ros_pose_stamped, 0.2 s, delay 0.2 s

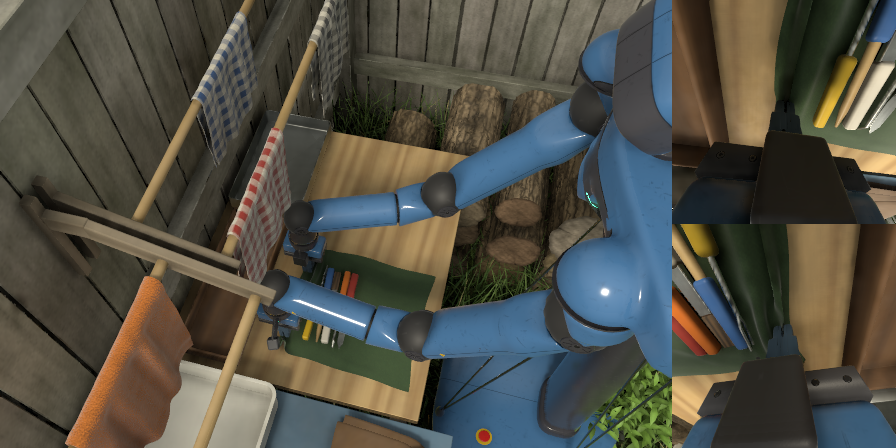R 632 -8 14, 1 0 -100, 100 0 1, 2. L 633 172 13, 1 0 -100, -100 -1 -1, 2. Base. Camera 289 687 1423, 19 -50 -85, -96 -28 -5
right_pose: {position: {x: 0.6322, y: -0.0079, z: 0.0136}, orientation: {x: 0.706, y: 0.708, z: 0.002, w: 0.002}}
right_gripper: {position: 0.0021}
left_pose: {position: {x: 0.6329, y: 0.1720, z: 0.0135}, orientation: {x: -0.709, y: 0.705, z: -0.002, w: 0.002}}
left_gripper: {position: 0.0020}
base: {forward: 0.0000, left: 0.0000, turn_left: 0.000}

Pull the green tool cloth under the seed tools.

right_pose: {position: {x: 0.6224, y: -0.0087, z: 0.0199}, orientation: {x: 0.707, y: 0.707, z: 0.014, w: 0.013}}
right_gripper: {position: 0.0000}
left_pose: {position: {x: 0.6231, y: 0.1727, z: 0.0203}, orientation: {x: -0.709, y: 0.705, z: -0.012, w: 0.012}}
left_gripper: {position: 0.0005}
base: {forward: 0.0000, left: 0.0001, turn_left: 0.000}
